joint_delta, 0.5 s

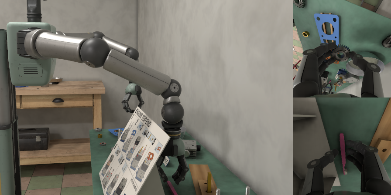R joints 88 51 -124 53 -60 19 99, 566 -555 42, -1 -1 -100, 100 -1 -1, 20, tips 0 -19 144, 23 19 146, 0 19 146, -23 19 146. L joints 97 41 -111 96 -63 15 -21, 536 178 133, -7 -25 -97, 97 22 -13, 44, tips 0 28 144, 23 -24 145, 0 -33 147, -23 -26 146. Torso joints 782. Base. Camera 281 -1614 512, 18 97 -17, 98 -18 1

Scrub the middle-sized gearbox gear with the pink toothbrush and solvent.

R459478504458526512496504t500497501i500501500m500501500r500501500 L500500500500500500500485t500483495i500503500m500518496r500507498 B500500500
